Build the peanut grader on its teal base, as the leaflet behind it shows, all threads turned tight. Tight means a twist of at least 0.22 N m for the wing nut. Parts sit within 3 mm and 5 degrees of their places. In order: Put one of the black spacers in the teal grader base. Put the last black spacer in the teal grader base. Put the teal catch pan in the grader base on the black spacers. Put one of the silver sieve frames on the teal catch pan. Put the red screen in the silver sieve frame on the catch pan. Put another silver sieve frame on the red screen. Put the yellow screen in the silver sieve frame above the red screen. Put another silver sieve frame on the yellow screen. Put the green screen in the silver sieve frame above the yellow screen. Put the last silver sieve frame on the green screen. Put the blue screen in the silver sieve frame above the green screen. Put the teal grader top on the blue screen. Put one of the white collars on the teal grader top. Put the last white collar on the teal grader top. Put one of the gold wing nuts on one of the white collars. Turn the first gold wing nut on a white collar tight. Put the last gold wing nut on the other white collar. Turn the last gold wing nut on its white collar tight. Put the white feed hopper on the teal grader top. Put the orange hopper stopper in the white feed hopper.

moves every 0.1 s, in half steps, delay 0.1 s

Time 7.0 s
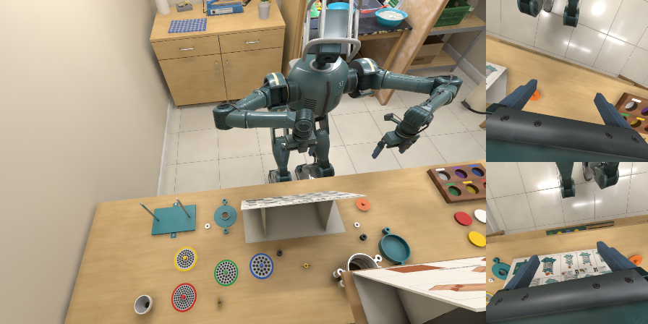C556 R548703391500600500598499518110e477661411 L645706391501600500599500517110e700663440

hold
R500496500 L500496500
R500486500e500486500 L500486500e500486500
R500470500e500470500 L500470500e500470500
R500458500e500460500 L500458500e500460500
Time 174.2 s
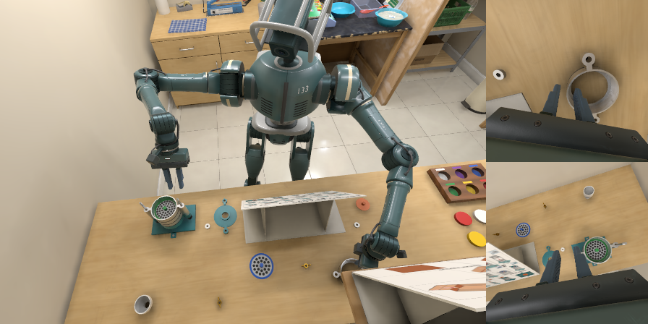C556 R438670342501587450400500496026e406634435 L598738294500600500461500408026e628670362

hold
L497514499
L495528498
L495532498
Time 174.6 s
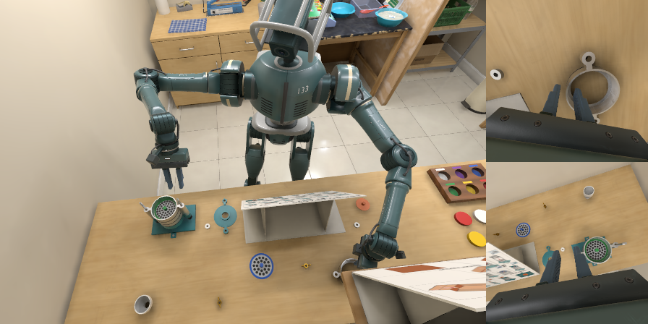C556 R438670342501587450400500496026e406634435 L597740294500600500461500408026e627671361

L497524499
L500512500
hold
hold
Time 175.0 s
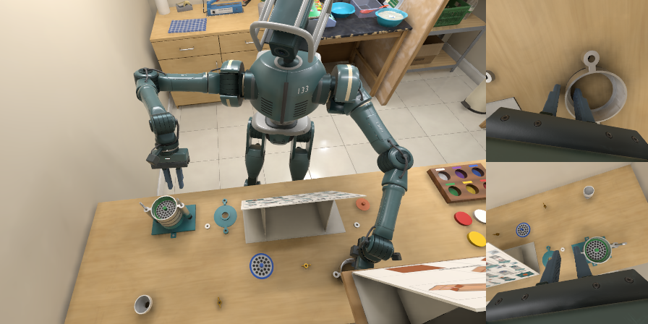C556 R438670341501587450400499496026e406634435 L597744293500600500461500408026e625673361

L500500500500500500474
hold
hold
hold
hold
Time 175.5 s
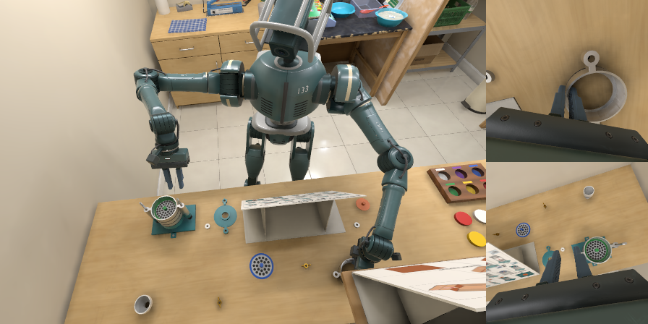C556 R438670341501587450400500496026e406634435 L597744294500600500461500408005e625673361

hold
hold
hold
L524498503502504499500
L550494506502506499500
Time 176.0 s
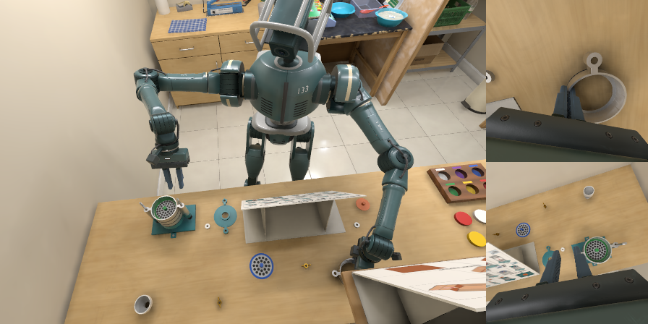C556 R438670342501587450400500496026e406634435 L597744293500600500461500408003e625673361

L571490507501506502500
L580486507501508502500
L596482508500512500500
L607480508498516501500
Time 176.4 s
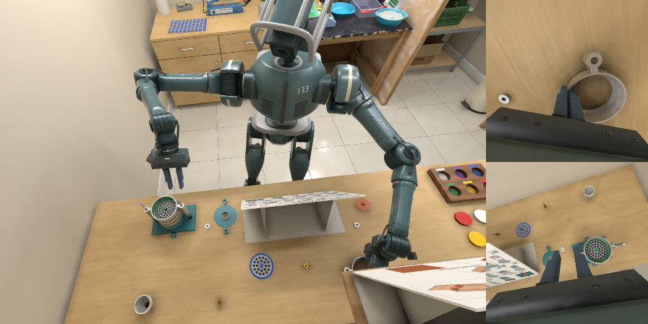C556 R439670341502587450400500496026e406634435 L611743295500600501456501410003e633672365

L613480510498518501500
L606482511500518500500
L601482514500518500500
L587478521500518500500
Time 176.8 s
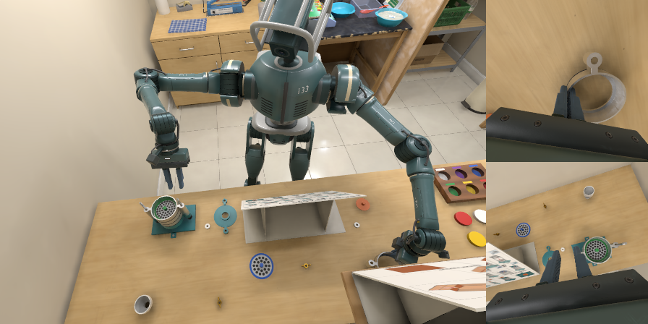C556 R439670341502587450400500496026e406634435 L635739297500600500445500417003e642669370

L561466545500518500500
L538452570498520501500
L518440589500524500500
L501432596500526500500
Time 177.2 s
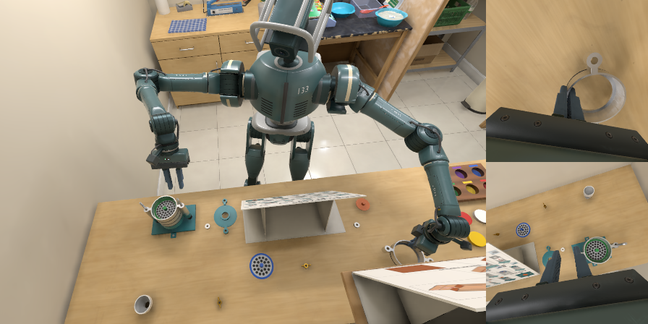C556 R438670341502587450400500496026e406634435 L650731307500600500433500426003e654664381

L486430592501526502500
L475430589501526502500
L468424588501526502500
L463422582503526501500
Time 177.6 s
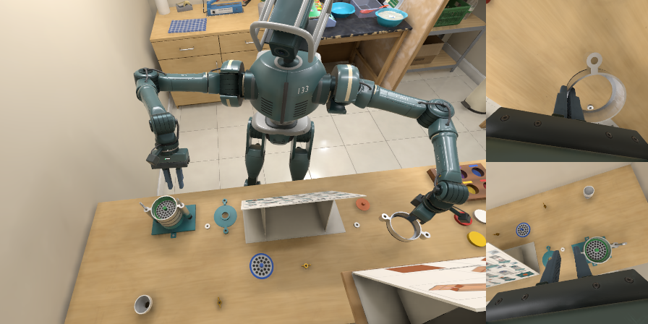C556 R438670341502587450400500496026e406634435 L648716327501600499419500441003e666655400

L456420576503528501500
L448422569501528502500
L442420563501528502500
L438416554501530502500
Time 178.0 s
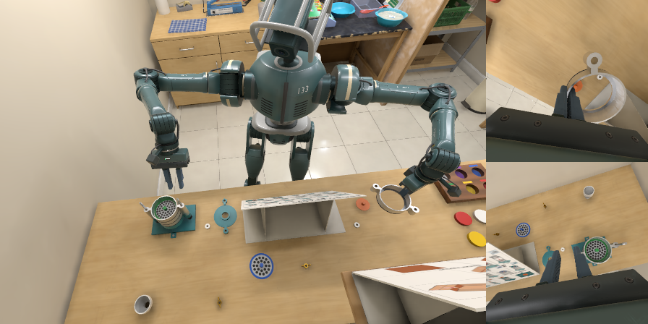C556 R438670341501587450400500496026e406634435 L638699345501600500409500459003e670649413

L430416544501530502500
L422414537501530502500
L419416525503528501500
Re500500500 L418420515503528501500e473496415
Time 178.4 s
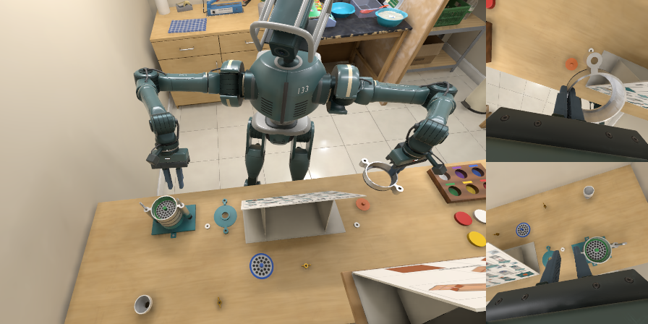C556 R438670342501587450400499496026e406634435 L624681355500600499402500481003e669649410

L423432503500524500500e469478421
L430442495500522500500e468462433
L430446490501522502500e465450439
L420442480501522502500e455436438
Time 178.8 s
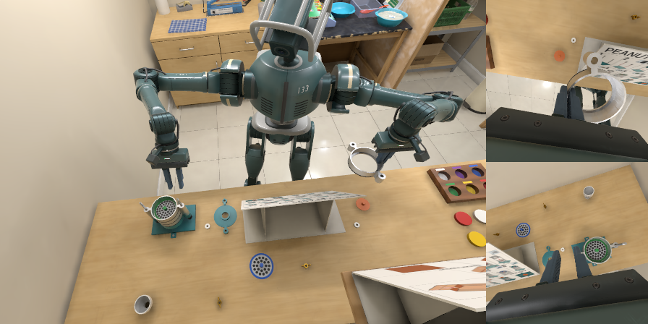C556 R438670341501587450400499496026e406634435 L607666357501600500400501500003e663644393

L410442469498524501500e442422438
L407446458498526501500e433414447
L405450449501526502500e424408456
L408460441501524502500e418412466
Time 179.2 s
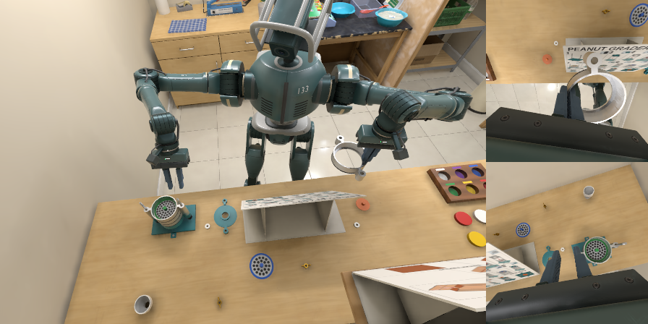C556 R438670341501587450400499496026e406634435 L588654351501600500402501519003e650628380

L410470433498524501500e414436463
L411480426498524501500e407464453
L413492421499522503500e405486449
L417508416499522503500e404500452
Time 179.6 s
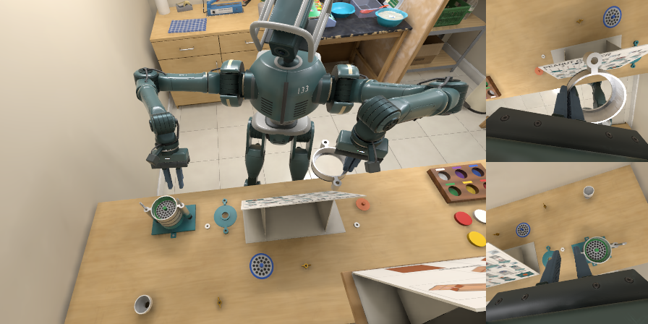C556 R438670342501587450400499496026e406634435 L568646337501600501407501537003e630613371

L424526417499520503500
L435548421499518503500
L447566430498518501500
L465570453500514500500
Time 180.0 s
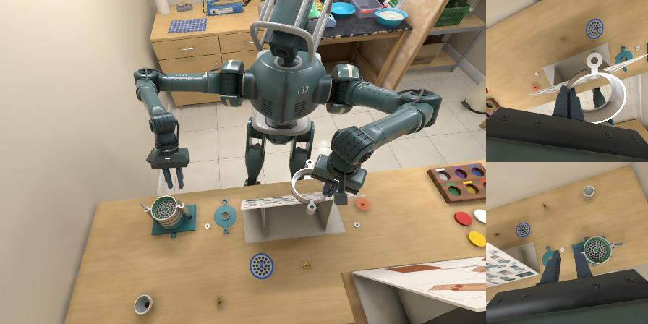C556 R438670342501587450400499496026e406634435 L551651319500600500414500550003e610615361

L482564473501510502500
L494550488499506503500
L498536496499504503500
L500520500
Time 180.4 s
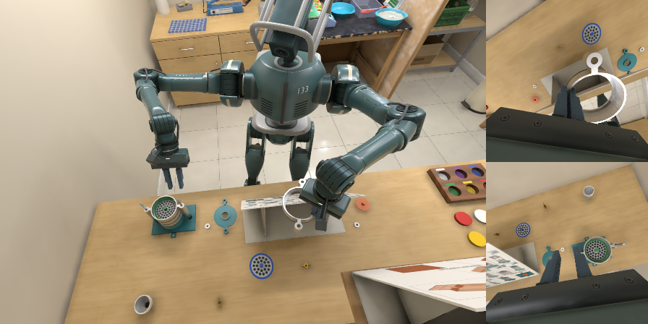C556 R438670341501587450400499496026e406634435 L546665312500600500418500557003e604622357

L500506500
hold
hold
B500499499
B502496494
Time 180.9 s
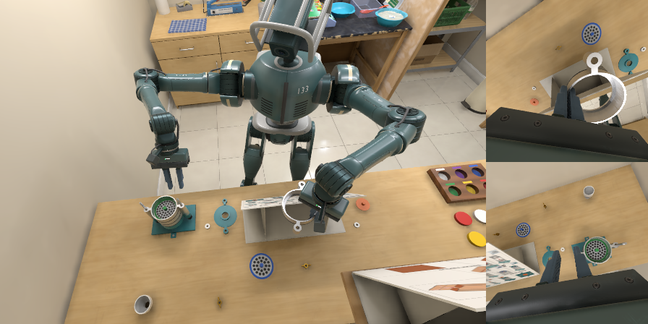C556 R438670341501587450400499496026e406634435 L546667312500600500418500558003e605623357

B505491484
B509485474
L496500500502502499500 B512479464
B514474456
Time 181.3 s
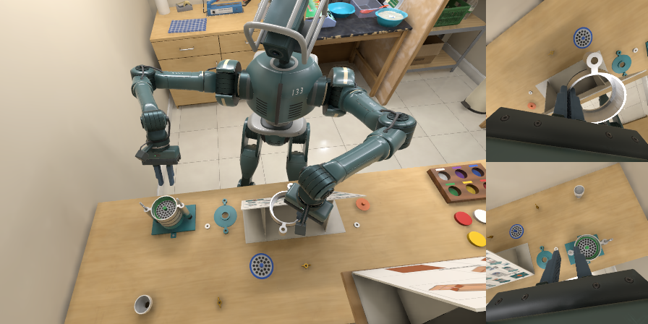C556 R427670346498587450400499502026e401634440 L533667309499600500422500563003e597623352

B516470450
B517467444
B518466441
L498498501 B518465440
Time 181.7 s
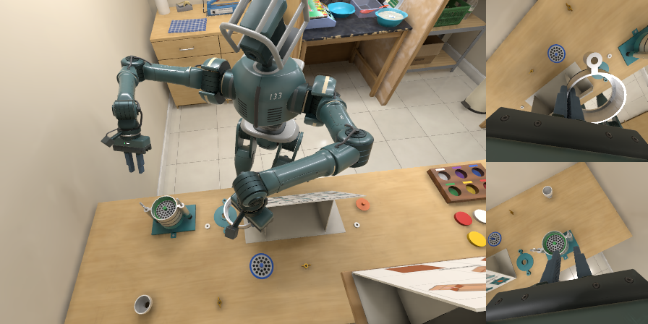C556 R396670361490587451402500518026e387634457 L495667308500600501434500575003e567623340

B518465441
B517467444
B517469447
B515473454
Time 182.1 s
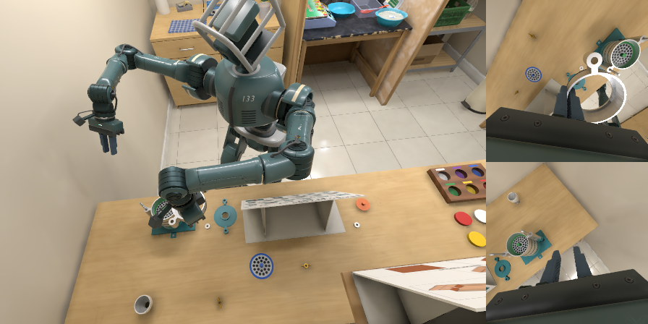C556 R366670383482587453407500536026e374634480 L453667314500600500448500586003e529623332

B512477461
B509482469
B507488478
B504494489
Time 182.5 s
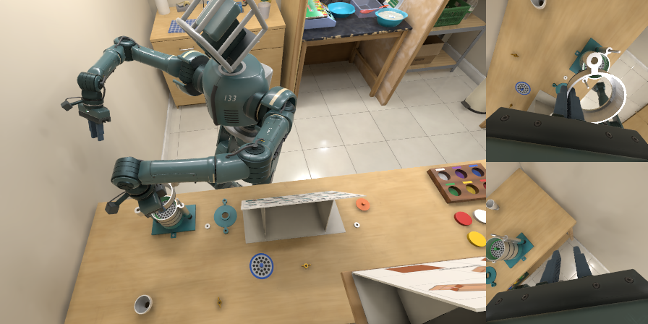C556 R349670400477587456411500546026e368634497 L428667321500600500458500591003e503623331

hold
hold
hold
hold
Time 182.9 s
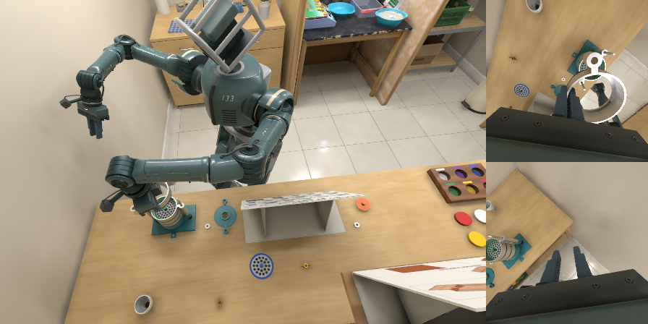C556 R348670402476587456412499547026e367634499 L426667322500600500459500591003e499623331

hold
hold
L499500502
L491504511500506500500
L481512521500516500500
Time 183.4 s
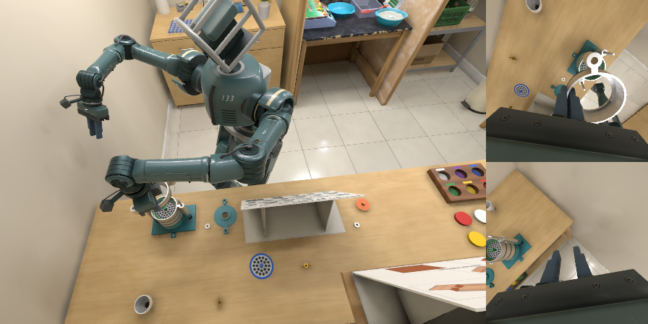C556 R348670402476587456412499547026e367634499 L426667322500600500459500591003e499623331

L468524539500536500500
L457536551502554501500
L455546554502564501500
L457552551502566501500
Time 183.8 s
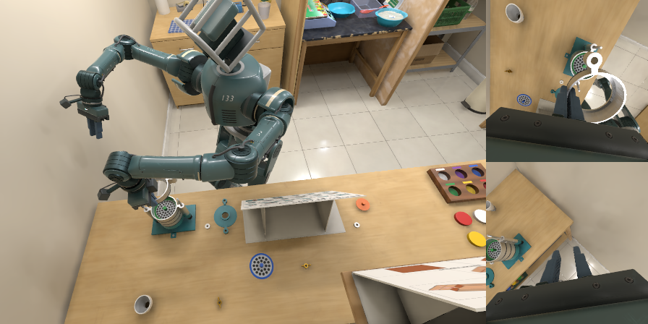C556 R348670402476587456412499547026e367634499 L419673330500600500484500599003e493626333

L467552540502556501500
L477548528502542501500
L487538516500528500500
L496526507500516500500
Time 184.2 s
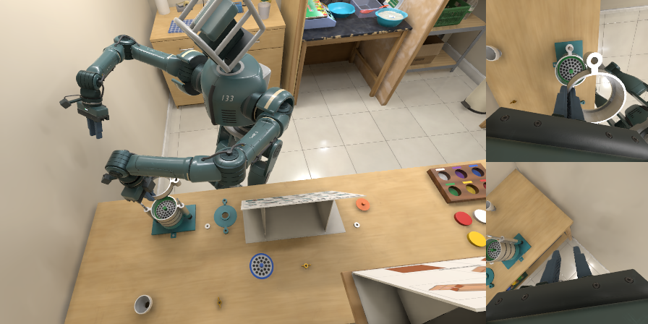C556 R348670402476587456412499547026e367634499 L412684339500600500527500596003e486632334

L498512503
hold
hold
hold
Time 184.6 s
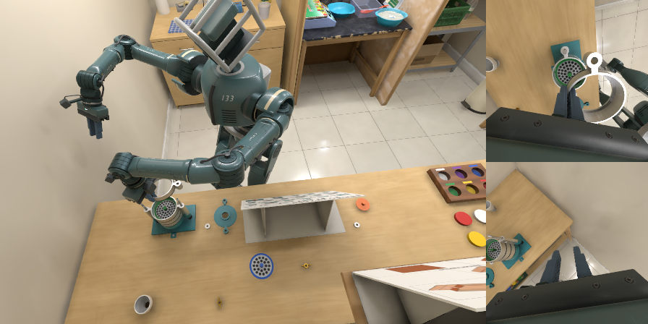C556 R348670402476587456412500547026e367634499 L411688340500600500533500594003e486634334

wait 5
L503500499
hold
hold
L500498500
hold
L499500497
L494506480500498500500
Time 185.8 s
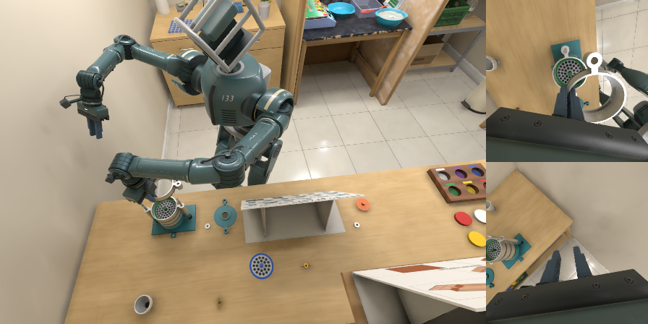C556 R348670402476587456412500547026e367634499 L411687339500600500533500594003e486634334

L489512462500496500500
L485518457500494500500
L486518462500494500500
L493516478
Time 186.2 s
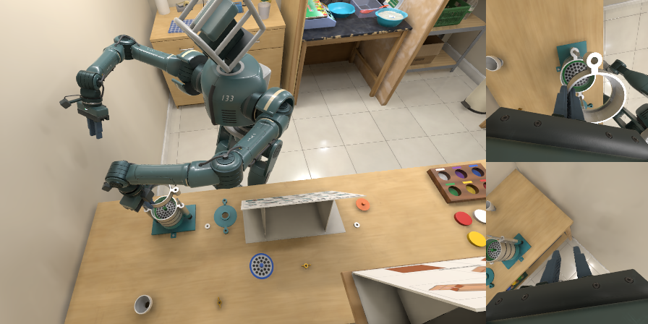C556 R348670402476587456412499547026e367634499 L409690332500600500531500595003e484636335

L499514494
L500514500
L500512500
L500508500
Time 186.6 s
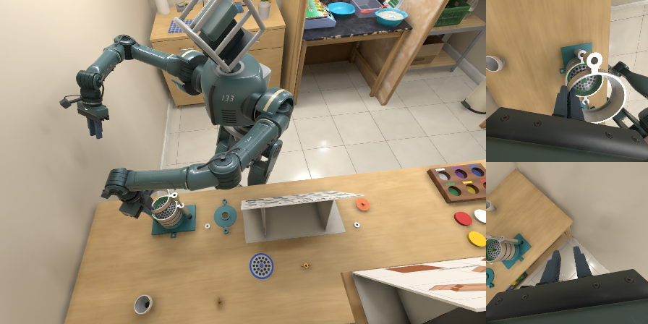C556 R348670402476587456412499547026e367634499 L408694330500600500529500596003e483638335

hold
hold
hold
L502510501
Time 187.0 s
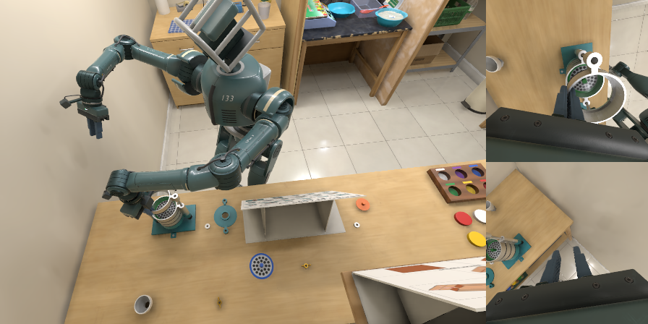C556 R348670402476587456412500547026e367634499 L408695330500600500529500596003e483639335

L502524501
L500540500
L500548500
L499546502
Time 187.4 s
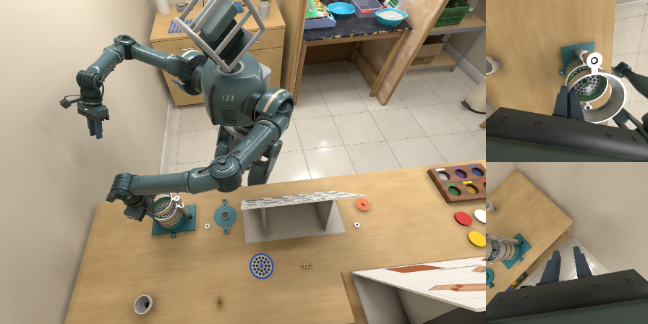C556 R348670402476587456412500547026e367634499 L408702330500600500529500596003e483641335

L500536500
L500524500
L500512500
L500506500
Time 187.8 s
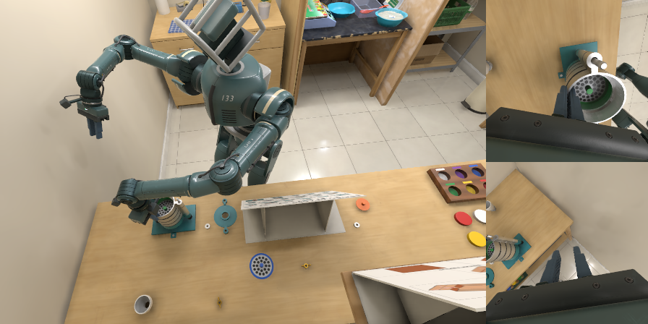C556 R348670402476587456412500547026e367634499 L408709330500600500529500596003e482646335

hold
hold
L500502500498500499517
hold
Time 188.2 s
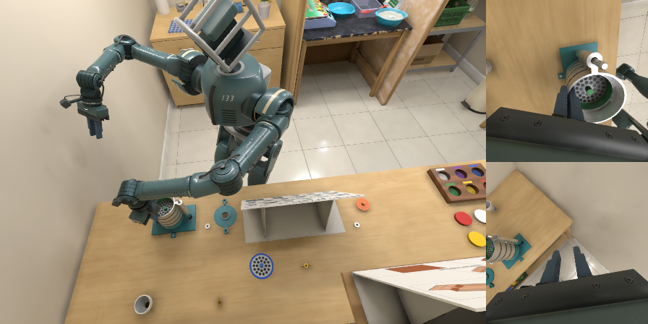C556 R348670402476587456412499547026e367634499 L408709330499600500529500596004e483646334

hold
hold
hold
hold
L500496500
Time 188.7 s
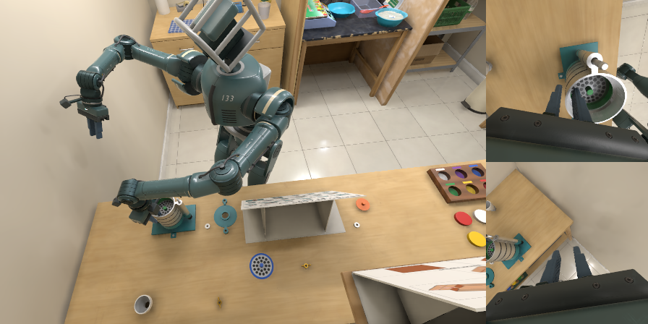C556 R348670402476587456412500547026e367634499 L408709330500600499529501596020e483646334

L503484499502498501500
L507468497502496504500
L524448489503492507500
L546432480502488511500
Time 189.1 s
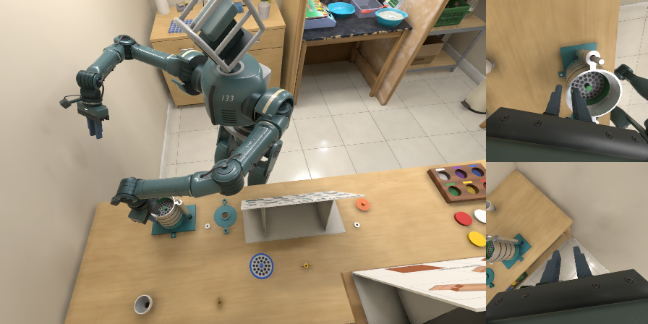C556 R348670402476587456412500547026e367634499 L409704329498600500527500596020e484644334

L567430470505484515500e595462459
L579438463505482518500e615466462
L587446458503478521500e626480467
L588452459503476521500e628490478
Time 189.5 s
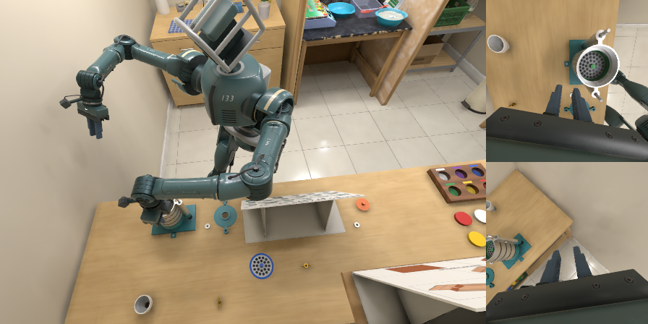C556 R348670402476587456412500547026e367634499 L425689322485599502515500599020e504636325

L590454456502476523500
L590460456502476523500
L594462454500476522500
L593462456498478522500
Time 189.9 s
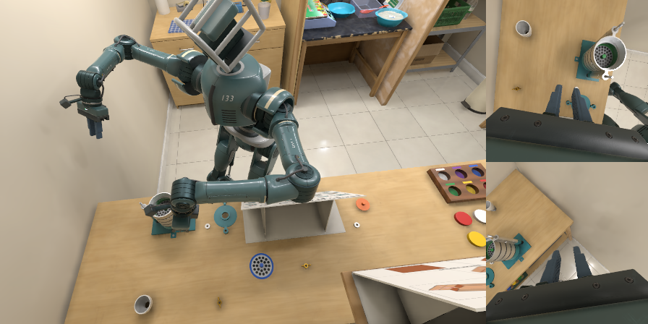C556 R348670402476587456412500547026e367634499 L445680313467594499496500600020e533636323

L593466456499480521500
L590470456498482518500
L577476462499486513500
L563480469499490509500
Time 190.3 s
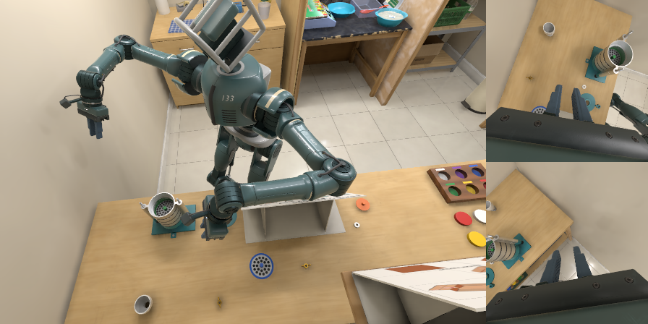C556 R348670402476587456412500547026e367634499 L465672303454588491481500598020e558640328

L542488479500494504500
L525492487499496502500
hold
L503500499
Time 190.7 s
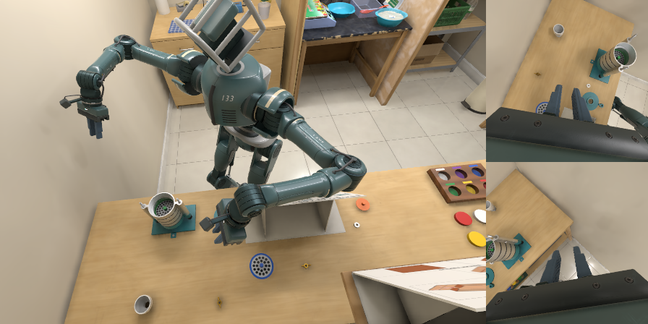C556 R348670402476587456412500547026e367634499 L474670299451586488476500597020e567643333

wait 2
B500500501
B499501508
B498503520
B497505534
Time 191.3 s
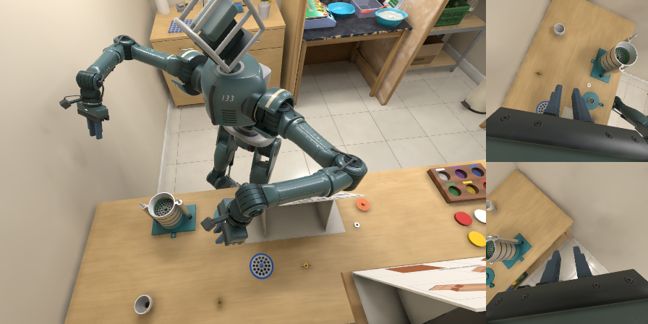C556 R348670400477587456411500546026e367634498 L475670299452587488476500597020e568643334

B496507548
L501500498 B495508558
B494509566
B493510570
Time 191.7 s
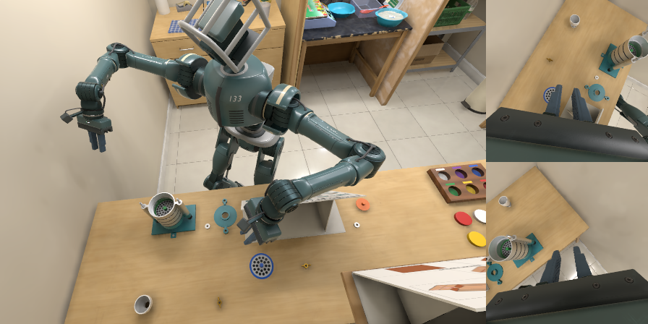C556 R359670381483587453406500534026e364634480 L498670298454587481463500593020e586643345

B493510572
B493510571
B494509566
B495507556
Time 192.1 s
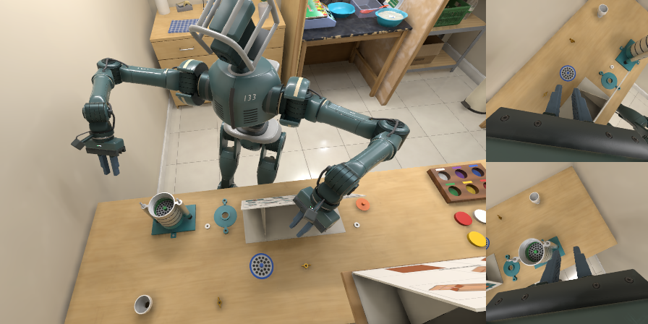C556 R382670354493587450401499512026e365634452 L536670303459587471443500582020e610643368

B496506546
B497505534
B498503521
hold
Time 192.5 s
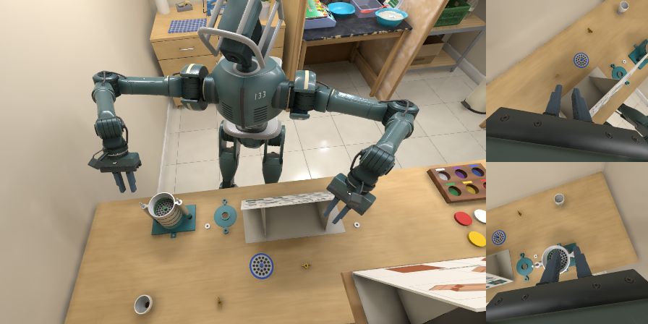C556 R400670339501587450400499498026e368634433 L560670311463587466432500573020e624643386

hold
hold
hold
hold
